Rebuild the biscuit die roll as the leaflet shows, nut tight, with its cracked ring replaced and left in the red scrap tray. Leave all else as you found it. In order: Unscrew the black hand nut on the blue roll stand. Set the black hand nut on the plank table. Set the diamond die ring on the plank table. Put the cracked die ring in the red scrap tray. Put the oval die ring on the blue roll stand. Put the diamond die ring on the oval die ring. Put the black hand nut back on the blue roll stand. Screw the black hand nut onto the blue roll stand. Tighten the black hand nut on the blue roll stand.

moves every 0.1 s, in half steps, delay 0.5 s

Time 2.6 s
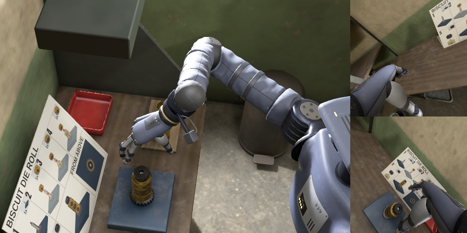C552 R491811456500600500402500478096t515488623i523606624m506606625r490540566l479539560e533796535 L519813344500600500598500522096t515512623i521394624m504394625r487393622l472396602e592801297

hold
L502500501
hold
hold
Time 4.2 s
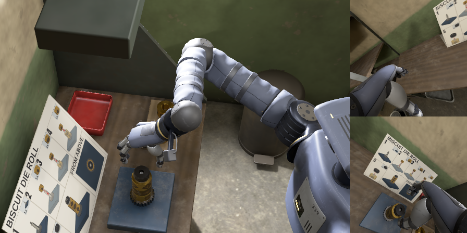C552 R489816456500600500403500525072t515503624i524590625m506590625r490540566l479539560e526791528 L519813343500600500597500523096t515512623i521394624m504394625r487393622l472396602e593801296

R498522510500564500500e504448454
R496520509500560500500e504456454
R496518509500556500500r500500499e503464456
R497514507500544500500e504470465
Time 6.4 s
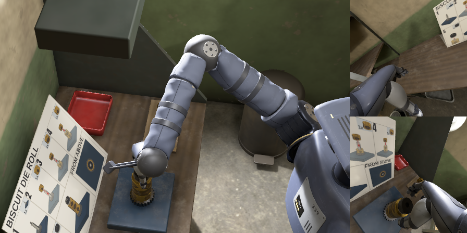C552 R488838462500600500482500598069t515505624i524588625m506589625r490540566l479539560e526765505 L519813343500600500597500523096t515512623i521394624m504394625r487393622l472396602e593801296

Rt500512500i500488500m500488500
Rt500512500i500488500m500488500
Rt500511500i500488500m500488500
Rt500510500i500488500m500488500
Rt500502500i500493500m500493500
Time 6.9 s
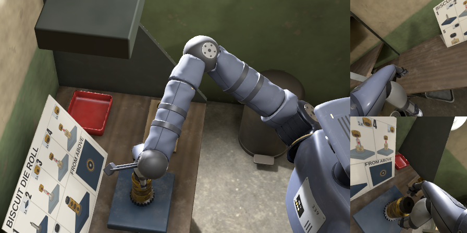C552 R488839462500600500482500598069t515505624i524588625m506588625r490540566l479539560e526766505 L519813343500600500597500523096t515512623i521394624m504394625r487393622l472396602e593801296

Rt501510498i499496499m500496498r500500499l500500499
Rt502523494i498492497m500491495r500500497l500500497
Rt503533490i498487496m500486494
Rt502530491r500500497l501500497
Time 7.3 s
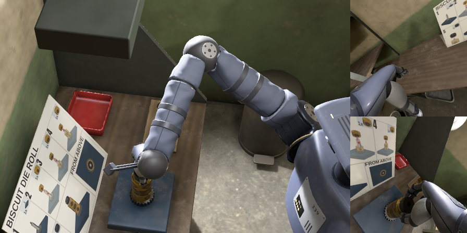C552 R488839462500600500482500598042t515517625i524574626m506575626r490540566l479539560e526766505 L519813343500600500597500523096t515512623i521394624m504394625r487393622l472396602e593801296

Rt502532491i498482496m499482495r500500497
Rt502528492i498484496m499484495r500500497l501501498
Rt501522495i499488498m500487497r500500497l500500498
R500498500500492500500r500500497l500500498
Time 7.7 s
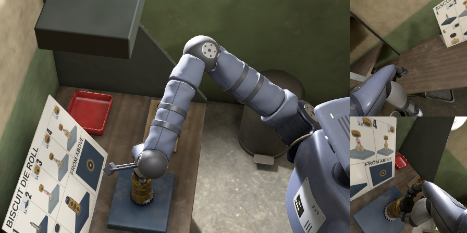C552 R488839462500600500482500598039t516519624i524573625m506573625r490540564l479539558e526766505 L519813343500600500597500523096t515512623i521394624m504394625r487393622l472396602e593801296

R500498500500478500500m500487496l500500498
R500500500500452500500i498488497r500501498l500501498
R500500500500420500500e524494551
R500500500500400500500
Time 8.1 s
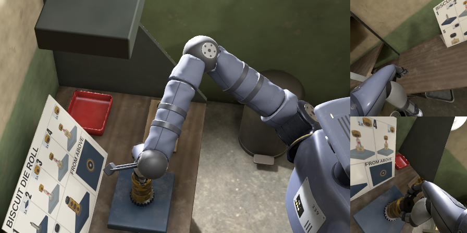C552 R488839462500600500482500598038t516519624i524572625m506573625r490540561l479540555e526766505 L519813343500600500597500523096t515512623i521394624m504394625r487393622l472396602e593801296

R502500501500394500500t501524494m500488496r499501499l500501499e532530594
R502500501500394500500t501527493i499487497m500487496
R499500502500396500500t501530492i499485497m500485495r500501499l500501499
R499500502500396500500t502533490i498484496m500484494r500502499
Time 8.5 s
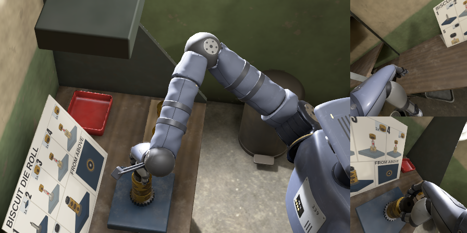C552 R488839462500600500458500591038t516519624i524572625m506573626r490540558l479540552e527766508 L519813343500600500597500523096t515512623i521394624m504394625r487393622l472396602e593801296

R501500503498394499500
R501500503498398499500e548554570
R499500502497406501500t501533490
R499500502497414501500
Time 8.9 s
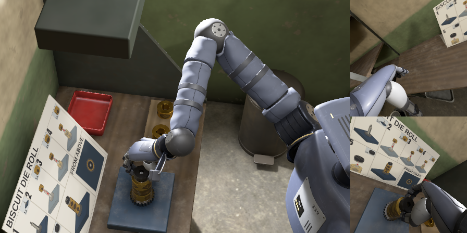C552 R488839462500600500406500535038t516518624i524572625m506572625r490541557l478541551e534771526 L519813343500600500597500523096t515512623i521394624m504394625r487393622l472396602e593801296

R499500502498418499500
R499500502501418498500
R499500502500416500500
R498500504498414499500
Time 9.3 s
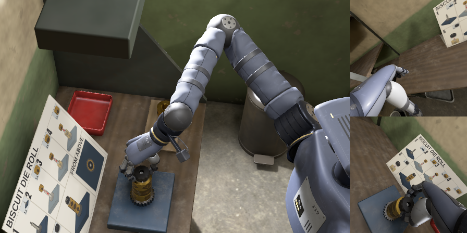C552 R488839462500600501408500461038t517519624i524572626m506572625r490543556l478542551e543782543 L519813343500600500597500523096t515512623i521394624m504394625r487393622l472396602e593800296

R497500503499412497500
R497500503499406497500
R497500501499398497500e444502448
R497500501501394498500
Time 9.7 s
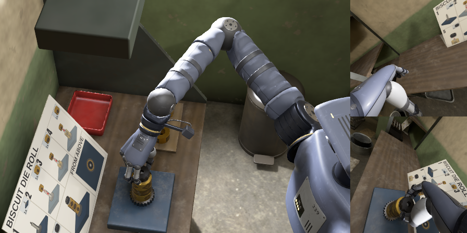C552 R488839462499600501447501415038t517519624i524572626m506572625r490543556l478542551e546789548 L519813343500600500597500523096t515512623i521394624m504394625r487393622l472396602e593800296

R497500501501392498500t499532490i498482495m499483494e433496422
R497500501501394498500
R497500501501396498500
R497500501501402498500e455496422
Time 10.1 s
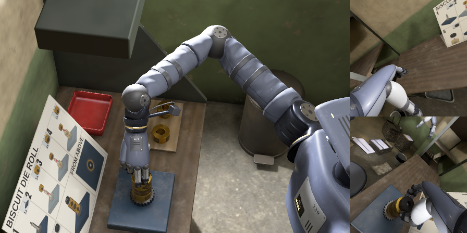C552 R488839462499600500512500401038t517520624i524573626m506573625r490543556l478542551e539793543 L519813343500600500597500523096t515512623i521394624m504394625r487393622l472396602e593800296

R496500498503414499500
R496498498503448499500
hold
hold
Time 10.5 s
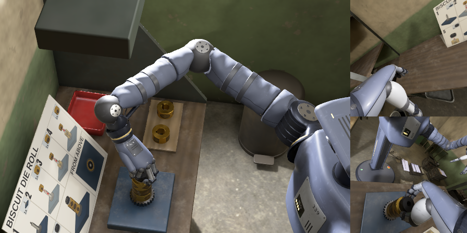C552 R488839462499600500578501438038t516520624i524572625m506573625r490543556l478542551e526792528 L519813343500600500597500523096t515512623i521394624m504394625r487393622l472396602e593800296

R498500499
Rt500524494i498487497m500486496
Rt500508499i499496499m500495499
R498500499501504498500t500499500i500501500m500501500
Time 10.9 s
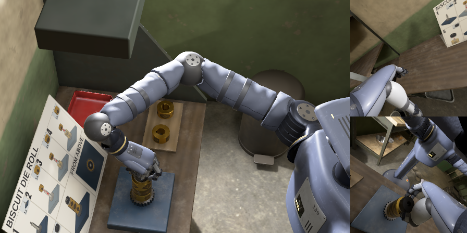C552 R488839462500600499599500483038t516520624i524572625m506573625r490543556l478542551e519792516 L519813343500600500597500523096t515512623i521394624m504394625r487393622l472396602e593801296

R498500499501510498500t500498500i500502500m500502500
R498500499500520500500t500497500i500503500m500503500
R498500499500554500500t500496500i500503500m500503500e518498536
R500500500500588500500t500494500i500506500m500506500r500498504l500498504
R502498501500604500500t500496500i499505500m500504500r500499504l500499503e547502579
R502498501500608500500i499503500r500498507l501498505
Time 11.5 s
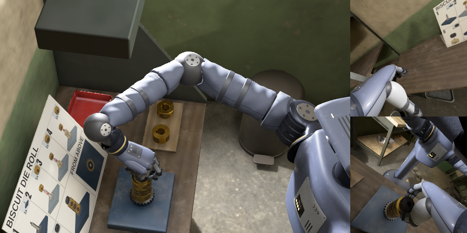C552 R488839462500600500598500482041t515519624i524574625m506575626r490543556l478542551e519792516 L519813343500600500597500523096t515512623i521394624m504394625r487393622l472396602e593801296

R502498501498610499500i499500500l500500503e562496578
R502500501498610499500i500499500m500499500r500499505l500500503
R502498501498608499500t500501500r500500502l500500502
R501500498497604501500r500500502e559494551
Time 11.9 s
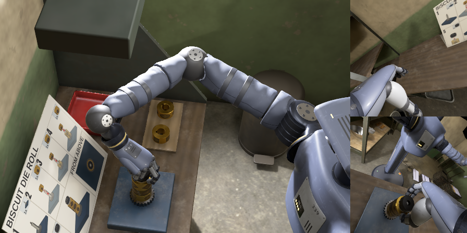C552 R488839462499600500585501448050t515514624i524579626m506579626r490542557l478541552e523792523 L519813343500600500597500523096t515512623i521394624m504394625r487393622l472396602e593800296

R501500498497596501500l501500501e549480534
R503498499499588502500l501500501
R503498499500584500500
R501500498500582500500l500499501
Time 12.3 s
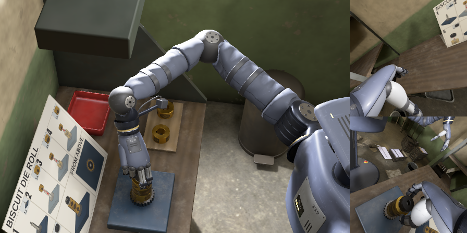C552 R488839462500600501522501403054t515512624i523581626m506581626r490540564l478540557e535792539 L519813343500600500597500523096t515512623i521394624m504394625r487393622l472396602e593800296

R498500499500582500500e493496495
R500500500500588500500e476510485
R500500500500596500500e460506472
R498498499499600502500
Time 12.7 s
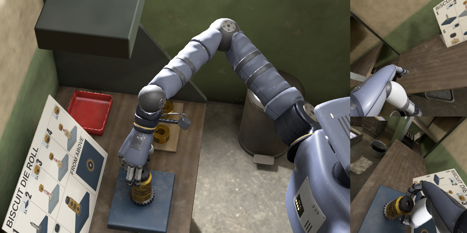C552 R488839462500600501453500412053t515513624i524581626m506581626r490540566l479540558e545789547 L519813343500600500597500523096t515512623i521394624m504394625r487393622l472396602e593801296

R499500497500604500500e443458430
R499500497500608500500
R498500499503610499500e444448402
R500500500503608499500
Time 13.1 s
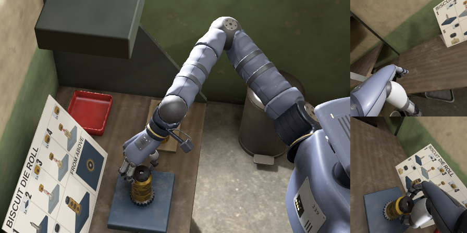C552 R488839462500600500415500447053t515513624i524581626m506581626r490540566l479539559e544788546 L519813343500600500597500523096t515512623i521394624m504394625r487393622l472396602e593801296

R500498500503608499500e460460405
R502500501501604498500e471462410
R502500501501596498500e484458419
R503500499501570498500
